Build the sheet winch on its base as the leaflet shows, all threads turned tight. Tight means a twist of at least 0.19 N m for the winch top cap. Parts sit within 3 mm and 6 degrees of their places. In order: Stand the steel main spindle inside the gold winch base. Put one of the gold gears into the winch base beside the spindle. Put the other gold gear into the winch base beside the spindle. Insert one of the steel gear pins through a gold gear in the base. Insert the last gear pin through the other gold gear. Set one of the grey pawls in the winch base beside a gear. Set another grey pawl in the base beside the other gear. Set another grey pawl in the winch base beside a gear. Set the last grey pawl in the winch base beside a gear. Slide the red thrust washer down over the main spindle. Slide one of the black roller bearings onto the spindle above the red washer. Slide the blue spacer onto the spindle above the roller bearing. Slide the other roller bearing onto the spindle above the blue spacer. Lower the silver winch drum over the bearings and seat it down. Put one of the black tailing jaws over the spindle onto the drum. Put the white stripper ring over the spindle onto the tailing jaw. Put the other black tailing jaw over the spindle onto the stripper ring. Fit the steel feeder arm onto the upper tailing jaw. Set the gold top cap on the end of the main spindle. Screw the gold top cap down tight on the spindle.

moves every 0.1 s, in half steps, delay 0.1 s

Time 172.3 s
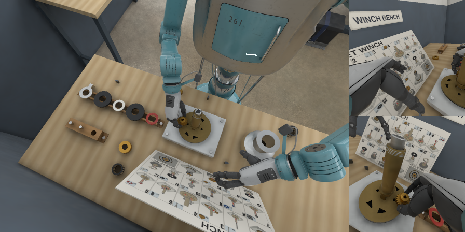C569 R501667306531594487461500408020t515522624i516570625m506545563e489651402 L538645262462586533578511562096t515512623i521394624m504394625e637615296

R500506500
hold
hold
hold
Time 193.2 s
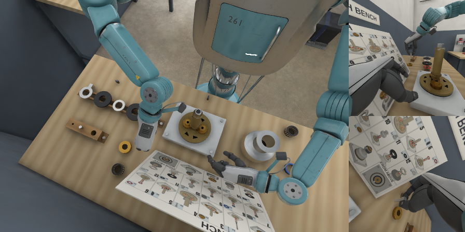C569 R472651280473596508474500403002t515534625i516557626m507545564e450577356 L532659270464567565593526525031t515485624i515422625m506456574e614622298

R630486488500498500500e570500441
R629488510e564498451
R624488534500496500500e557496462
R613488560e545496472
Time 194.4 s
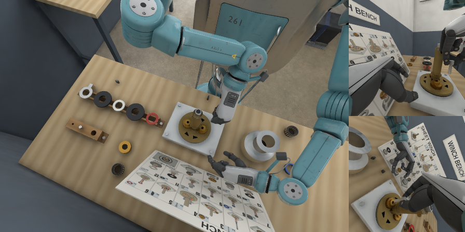C569 R529645301473596506477500403002t515534625i516557626m507545564e478578336 L532659270464567565593526525031t515485624i515422625m506456574e614622298

R459536483
R465536484500498500500
R478532489
R491526495
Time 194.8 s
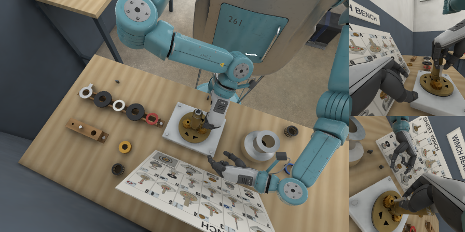C569 R522652299473596507477500403002t515534625i516557626m507545564e474581338 L532659270464567565593526525031t515485624i515422625m506456574e614622298

R497520497
Rt502508498
R500504500
hold
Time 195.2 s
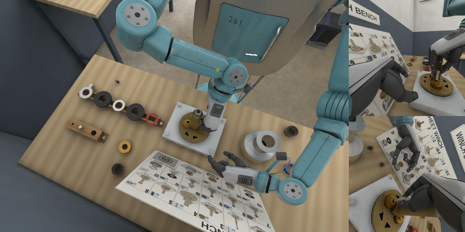C569 R521657298473596506478500403002t515534625i516557626m507545564e473583338 L532659270464567565593526525031t515485624i515422625m506456574e614622298

hold
hold
R500502500
R500506500e505498497
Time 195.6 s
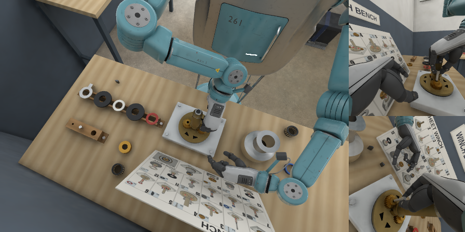C569 R521657298473596506478500403002t516534625i516557626m507545564e473584338 L532659270464567565593526525031t515485624i515422625m506456574e614622298

R502510501
R500512500
R500512500
R500512500
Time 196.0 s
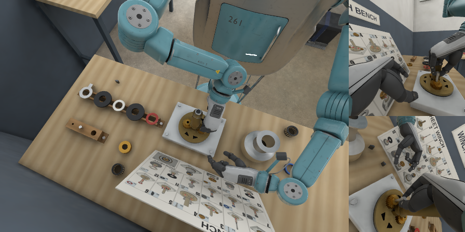C569 R521659298473596506478500403002t516534625i516557626m507545564e474584338 L532659270464567565593526525031t515485624i515422625m506456574e614622298

R500512500
R499512502
R499512502
R500512500
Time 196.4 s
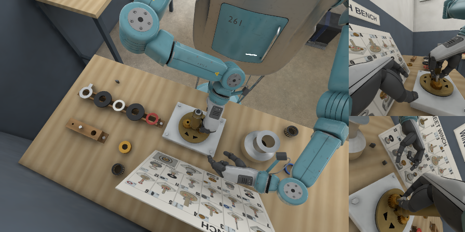C569 R521661298473596506478500403002t516534625i516557626m507545564e474586338 L532659270464567565593526525031t515485624i515422625m506456574e614622298

R500512500
R500510500
R500508500
hold
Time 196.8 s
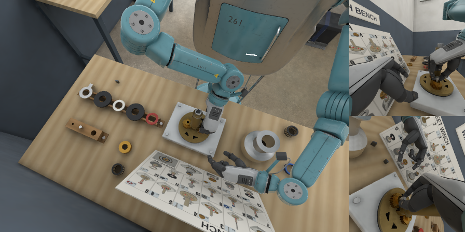C569 R521664298473596506478500403002t516534625i516557626m507545564e474587338 L532659270464567565593526525031t515485624i515422625m506456574e614622298

hold
hold
Rt500504499i500497499
Rt501500500i500499500
Rt500499500i500501500
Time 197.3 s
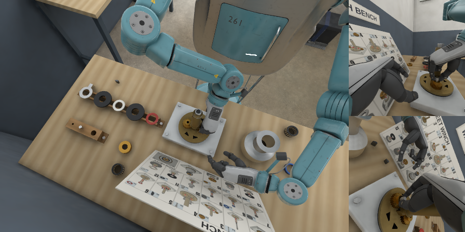C569 R521664298473596506478500403003t516533625i516557626m507545564e475588338 L532659270464567565593526525031t515485624i515422625m506456574e614622298

Rt500498500i500501500
Rt500498500i500502500
Rt500497500i500503500
Rt499494500i499508500m500500502
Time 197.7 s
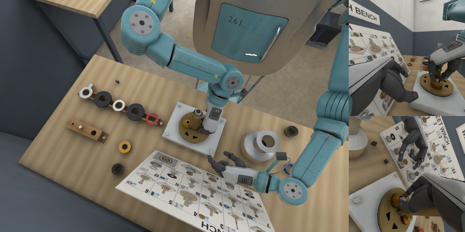C569 R521664298473596506478500403006t516531625i516559626m507545564e475588338 L532659270464567565593526525031t515485624i515422625m506456574e614622298

Rt499497500m500499506
Rm500499506
Ri500501499m500501504
Rm500500502
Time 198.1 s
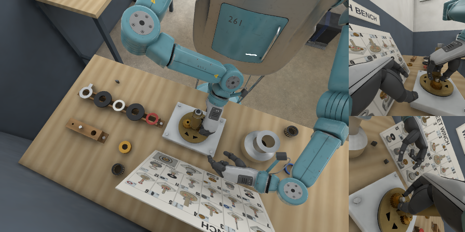C569 R521664298473596506478500403013t515527625i515566626m507544570e474588338 L532659270464567565593526525031t515485624i515422625m506456574e614622298

Rm500500502
R502492501
R505476497m499500502
R511460491
R521454482500502500500m500500502e516470488
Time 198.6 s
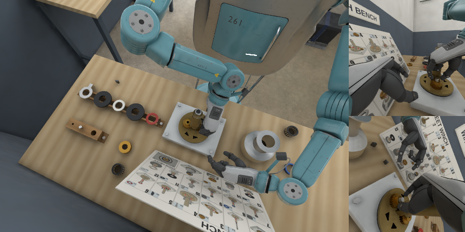C569 R521663298473596506478500403013t515527625i515566625m507544572e474587338 L532659270464567565593526525031t515485624i515422625m506456574e614622298

R520456464
R508464442499504497500m500499501
R488474433498508493500
R467484439499510491500
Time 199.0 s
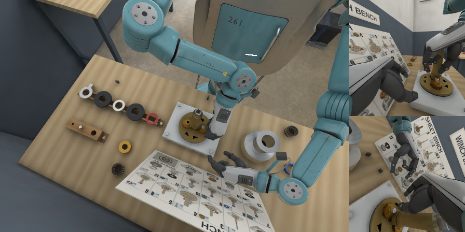C569 R525653291474596506476500403012t515527625i515566625m506544574e478582336 L532659270464567565593526525031t515485624i515422625m506456574e614622298

R441490454497512491500
R416498473495514490500e445494528
R397504494495516490500e428494540
R389508512495514488500e418498553
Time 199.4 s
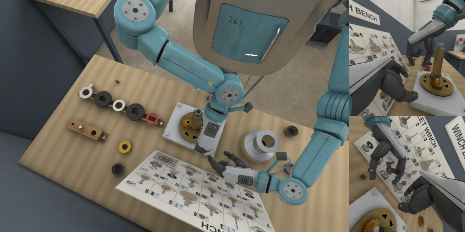C569 R514651280481598507467500405012t515527625i515566625m506543574e471581339 L532659270464567565593526525031t515485624i515422625m506456574e614622298

R386512522495514488500e414502563
R387512524495514490500e421502567
R386512526495514490500e428504571
R386512526495514490500e436504574
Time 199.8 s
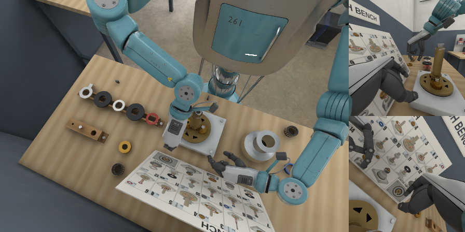C569 R490653284490599505458500409012t515527625i515566625m506543574e454581351 L532659270464567565593526525031t515485624i515422625m506456574e614622298

R386512528494514492500e444504574
R388512527494514492500e451502574
R388512527494514492500
R386512526495514490500
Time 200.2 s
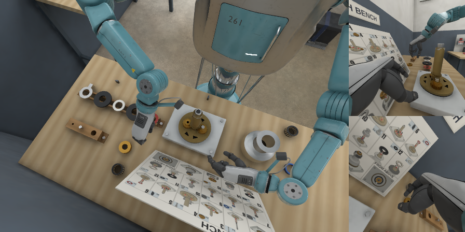C569 R469655289496600502450500413012t515527625i515566625m506543574e442581367 L532659270464567565593526525031t515485624i515422625m506456574e614622298

R386512526495514490500
R386512526494514492500e478502556
R388512527492514491500e483502553
R388512527492514491500e486502548
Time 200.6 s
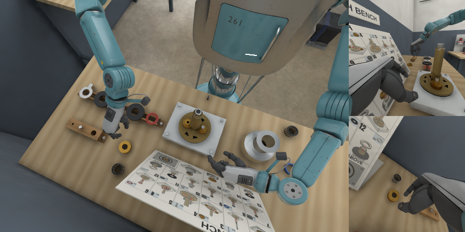C569 R443658295504600498440501420012t515527625i515566625m506543574e435583381 L532659270464567565593526525031t515485624i515422625m506456574e614622298

R388514527492514493500e490502537
R386514526492514493500
R389510525492514493500
R395510527492514493500
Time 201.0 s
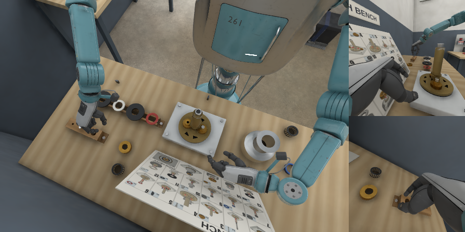C569 R419661300510599491433500426012t515527625i515566625m506543574e433583389 L532659270464567565593526525031t515485624i515422625m506456574e614622298

R410510523494512494500
R429508517495510496500
R455514509496506499500
R478520503
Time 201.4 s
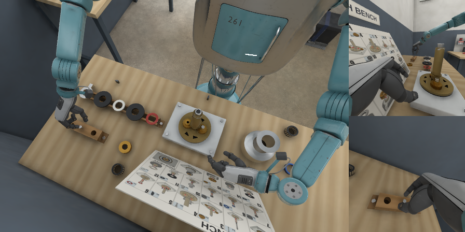C569 R400663304514598486426500432012t515527625i515566625m506543574e433586391 L532659270464567565593526525031t515485624i515422625m506456574e614622298

R491520501
R498510499500500500500
hold
hold
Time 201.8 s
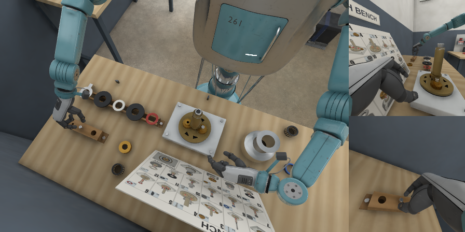C569 R397666305514598485426500433012t515527625i515566625m506543574e434588389 L532659270464567565593526525031t515485624i515422625m506456574e614622298

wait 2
R496512494t500499499i500502500
R491526489
R490532491
R496530494t500499500e509514478
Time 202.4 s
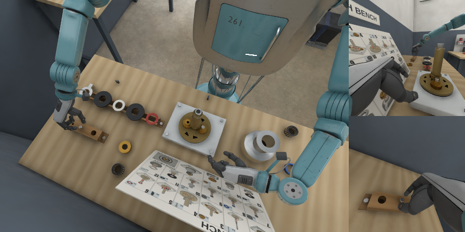C569 R396669304514598485426500433013t515527624i516567625m506543574e434590387 L532659270464567565593526525031t515485624i515422625m506456574e614622298

R498518499
hold
R500502500
hold
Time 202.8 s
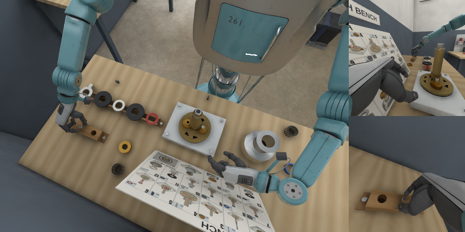C569 R396673303514598485426500433014t515526624i516567625m506543574e436592384 L532659270464567565593526525031t515485624i515422625m506456574e614622298

Rt500502500i499499500
Rt500505500i499497500
Ri500497500
Rt500504500i500496500
Rt500504500i500496500
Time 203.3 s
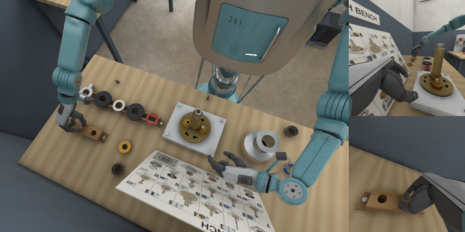C569 R396673303514598485426500433010t515530624i515566625m506543574e436592384 L532659270464567565593526525031t515485624i515422625m506456574e614622298

Ri500496500
Rt500504500i500496500
Rt500504500i501496500
Rt500504500i501496500
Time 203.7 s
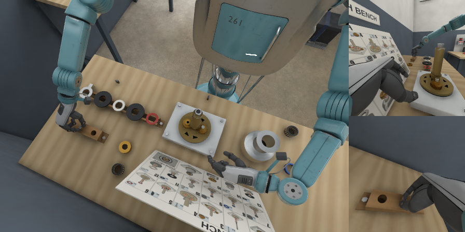C569 R396673303514598485426500433003t515534624i515561625m506543574e436592384 L532659270464567565593526525031t515485624i515422625m506456574e614622298

Rt500499500i500497500
Rt500504499i500497499
Rt501507498i501494498m500500497
Ri501495498
Rt501508498i501494498m500500497
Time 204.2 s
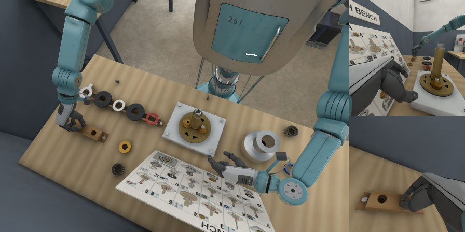C569 R396673303514598485426500433002t515534625i516559625m506543574e436592384 L532659270464567565593526525031t515485624i515422625m506456574e614622298

Rm500500497
Rm500500497
Rm500500497
R500498500
R500484500m500500497
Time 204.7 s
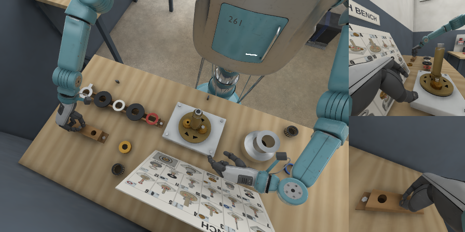C569 R396673303514598485426500433001t515535625i516558625m506543569e436592384 L532659270464567565593526525031t515485624i515422625m506456574e614622298

R500466500
R500450500
R504444499m500501498
R521454500500498500500
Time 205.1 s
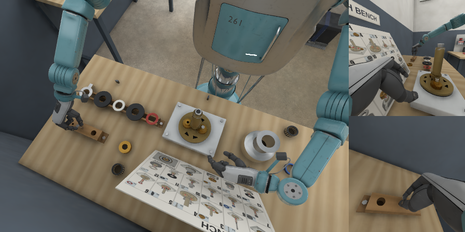C569 R396667303514598485426500433001t515535625i516559625m506544566e434588386 L532659270464567565593526525031t515485624i515422625m506456574e614622298

R540468500500496500500
R569482501501492498500
R592490501501488498500
R607492501500488500500e495486522
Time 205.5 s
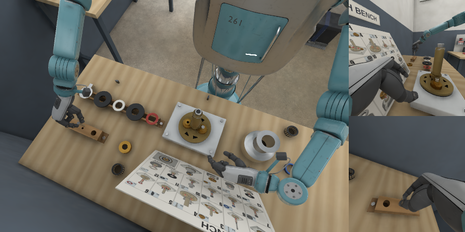C569 R402659303514598485427499432002t515535625i516559625m506545565e433584392 L532659270464567565593526525031t515485624i515422625m506456574e614622298

R611492500500488500500
R616494500501486498500
R615494502501486498500
R613492501500486500500
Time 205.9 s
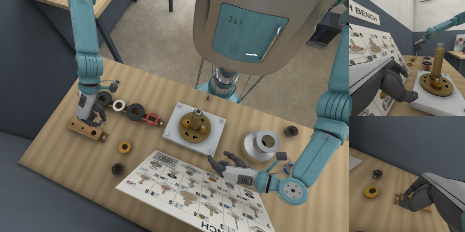C569 R424658303515598486433500425002t515535625i516559625m506545565e432582396 L532659270464567565593526525031t515485624i515422625m506456574e614622298

R614494499500486500500e502502486
R616494500501488498500e504500474
R615494502501488498500e507504466
R614492499501486498500e509508461
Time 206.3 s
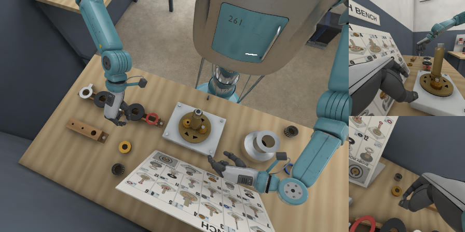C569 R451656304516598488442500419002t515535625i516559625m506545565e432583393 L532659270464567565593526525031t515485624i515422625m506456574e614621298

R614492499500486500500e510508455
R613494501500486500500e515508448
R613494501501486498500e519510443
R613494501501486498500e525512435
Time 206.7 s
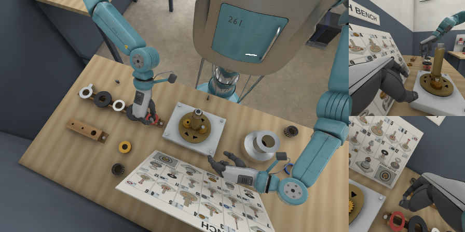C569 R475654304517598489450499413002t515535625i516559625m506545565e435585384 L532659270464567565593526525031t515485624i515422625m506456574e614622298

R611494500503488499500e531512430
R597492500500490500500e534512435
R580496501500490500500e530510447
R554504501
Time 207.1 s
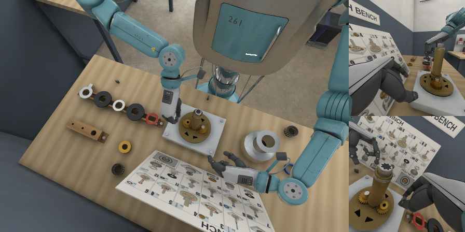C569 R498653304519598491458500409002t515535625i516559625m506545565e441587371 L532659270464567565593526525031t515485624i515422625m506456574e614622298

R532512500500496500500
R513516500
R504518501
hold
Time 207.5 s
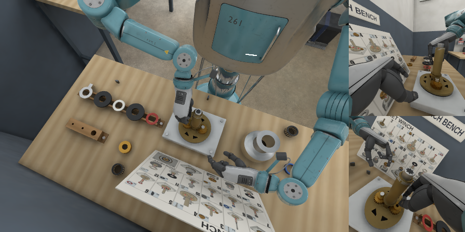C569 R506655304519598492461500408002t515535625i516559625m506545565e444590365 L532659270464567565593526525031t515485624i515422625m506456574e614622298

hold
R498500499
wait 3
R500502500
R502506501
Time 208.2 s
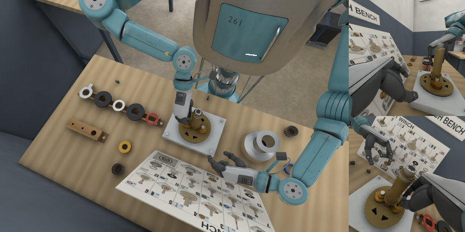C569 R506656304519598492461500408002t515535625i516559625m506545565e444590365 L532659270464567565593526525031t515485624i515422625m506456574e614622298

R502510501
R502512501
R500512500
R500512500
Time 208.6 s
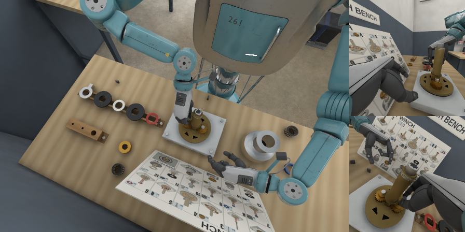C569 R506658304519598492461500408002t515535625i516559625m506545565e445592365 L532659270464567565593526525031t515485624i515422625m506456574e614622298

R500512500
R500512500
R500512500
R500512500
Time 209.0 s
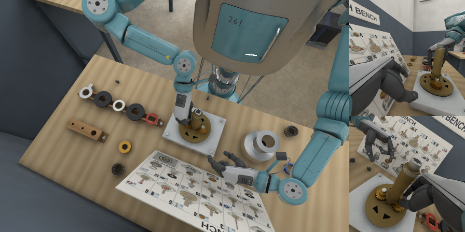C569 R506660304519598492461500408002t515535625i516559625m506545565e445593365 L532659270464567565593526525031t515485624i515422625m506456574e614622298

R500512500
R500512500
R500510500
hold
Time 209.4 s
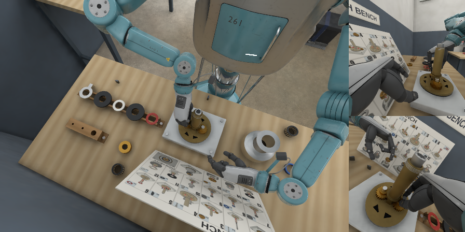C569 R506663304519598492461500408002t515535625i516559625m506545565e445595365 L532659270464567565593526525031t515485624i515422625m506456574e614622298

hold
hold
Rt501505499i500497499 L505504497495502496500t500495500i500505500
R500496500t500501500i500499500 L511508497492506491500t500489500
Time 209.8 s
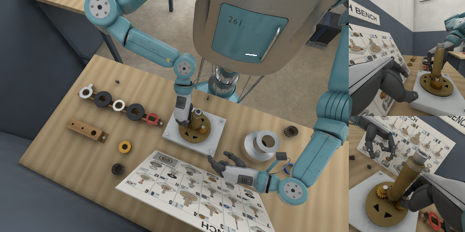C569 R506664304519598492461500408002t515535625i516559625m506545565e445595365 L532659270464567565593526525031t515485624i515422625m506456574e614622298

R497482501t500499500i500501500e496482499 L518512495485510487500t500495500i500505500
R491468503t500498500i500501500 L523516493482514484500t500495500i500506500
R476460509502498494500t500498500i500502500 L528520492477516480500t501500500i500502500
R463460511506498489500t500497500i500503500 L528522492475518479500t501494499i501506499m500500499
